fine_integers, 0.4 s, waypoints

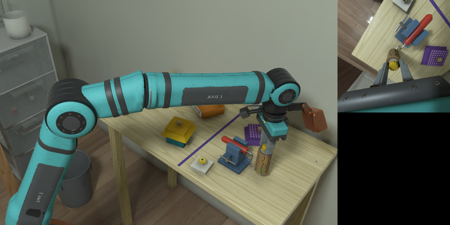R 803 -311 141, 0 1 -100, 40 92 1, 31. Camera 120 -799 902, 43 65 -62, 83 -56 -1
80335,-31051,14083,6366,30753,142,3101

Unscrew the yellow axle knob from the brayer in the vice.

80353,-31132,14109,20176,24102,56,3101
